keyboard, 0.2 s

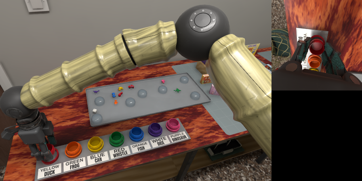R -296 577 336, 1 100 0, -12 0 99, 47. Camera 647, 2 66 75, 100 -3 0

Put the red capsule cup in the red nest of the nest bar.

> f15 x2
